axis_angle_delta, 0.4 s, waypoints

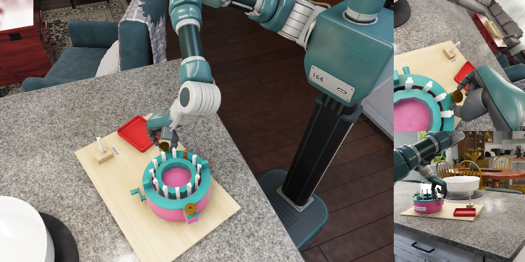R 552 -161 105, 2 4 -100, 37 -93 -3, 20, tips 15 23 125, 15 71 126, 6 43 74, -10 40 66, -21 39 60. Base. Camera 785 282 721, -41 -52 -75, -78 62 -1

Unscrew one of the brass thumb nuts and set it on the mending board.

position: 0.0 0.0 0.0; rotation: 0.16 0.07 0.98 0.5; gripper: 1.2; thumb: 0.0 0.6 0.0; index: 0.0 -0.6 0.0; middle: -0.1 0.0 0.0; ring: 0.0 -0.1 0.0; little: 0.1 0.0 0.0
base: 0.0 0.0 0.0
